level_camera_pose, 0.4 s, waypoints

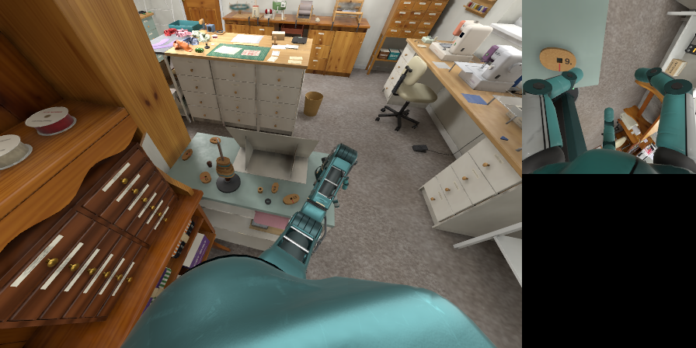R 309 634 384, 44 88 -14, 72 -45 -53, 87, tips 0 -52 152, 45 26 152, -45 26 152. Base. Head -24 52. Camera 1541, 0 79 61, 100 0 0
R577659346544588486572455447087t500500500i500500500m500500500 B500500500 E500500

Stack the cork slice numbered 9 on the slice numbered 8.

R582663348558581500581442491087t500499500
